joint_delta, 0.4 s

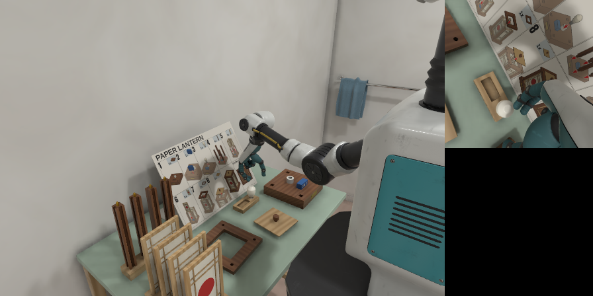R joints 44 18 58 22 -92 -36, 553 -380 115, -35 -17 -92, 82 42 -39, 47, tips 15 16 124, 23 78 125, 6 78 125, -10 41 66, -21 39 60. Torso joints 420. Base. Camera -28 454 714, 60 -67 -43, -76 -65 -4

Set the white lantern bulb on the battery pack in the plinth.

R535464430455518472501t500500500m500500499r500500500l501500500 B500500500
